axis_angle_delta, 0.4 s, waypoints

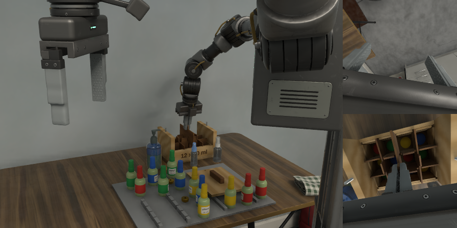R 423 -667 887, 12 -16 -98, -80 -60 0, 3. L 368 445 1300, 0 0 -100, 0 100 0, 110. Base. Camera 127 914 1441, 22 -93 -29, -97 -23 0

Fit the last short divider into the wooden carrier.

right position: 0.0 0.0 -0.9; rotation: -0.59 -0.80 0.09 0.5; gripper: 0.0
left position: 0.0 0.0 0.0
base: 0.0 0.0 0.0
